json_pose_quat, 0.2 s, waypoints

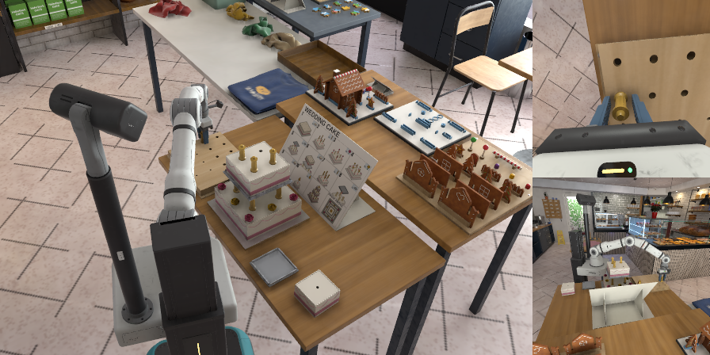R 761 -171 50, 0 -1 -100, -95 -32 0, 38. Base. Camera -964 11 1330, 73 -19 -66, -25 -97 1
{"arm": {"position": [0.761, -0.171, 0.050], "rotation": [0.004, 0.813, -0.583, 0.005], "gripper": 0.038}, "base": [0.000, 0.000, 0.000]}

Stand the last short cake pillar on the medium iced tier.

{"arm": {"position": [0.760, -0.171, 0.051], "rotation": [0.002, 0.813, -0.583, 0.004]}}
